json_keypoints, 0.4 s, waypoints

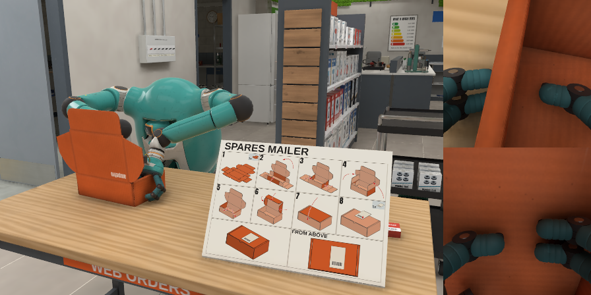R 520 48 -3, 1 2 -100, -100 8 0, 24, tips 0 -19 125, 12 23 125, -12 22 126. L 588 145 11, 64 -5 -77, -4 -100 2, 37, tips 0 27 129, 12 -26 130, -12 -27 131. Base. Camera 1725 821 501, -92 -31 -24, -32 95 -1
{"right": {"points": [519.4, 45.2, 117.1, 542.3, 46.2, -2.7, 498.1, 49.8, -2.9], "thumb": [0.0, -19.0, 124.7], "index": [11.5, 23.0, 125.4], "middle": [-11.5, 21.8, 125.9]}, "left": {"points": [511.4, 150.7, 103.7, 586.4, 116.9, 11.9, 588.9, 173.6, 10.6], "thumb": [0.0, 27.3, 129.4], "index": [11.5, -26.0, 130.2], "middle": [-11.5, -27.0, 131.0]}, "base": [0.0, 0.0, 0.000]}

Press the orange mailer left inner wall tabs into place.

{"right": {"points": [519.8, 43.8, 100.9, 546.6, 43.5, -18.8, 496.3, 47.9, -19.4], "thumb": [0.0, -24.4, 128.5], "index": [11.5, 23.0, 130.1], "middle": [-11.5, 22.9, 129.7]}, "left": {"points": [513.4, 149.5, 109.4, 586.6, 117.1, 15.7, 588.5, 173.6, 14.7], "thumb": [0.0, 27.4, 129.4], "middle": [-11.5, -26.9, 130.9]}}
